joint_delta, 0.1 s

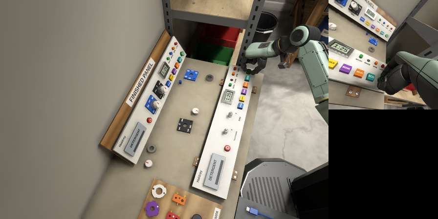R joints 81 6 99 26 -76 -44, 262 -474 899, 1 -2 -100, 81 -59 2, 6, tips 20 39 148, 21 74 150, 9 53 76, -13 51 67. Torso joints 763. Camera 562 160 1646, 10 -51 -85, -99 -2 -10

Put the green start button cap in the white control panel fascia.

R500500500500500500499t500499500i500501500m500499500r500499500
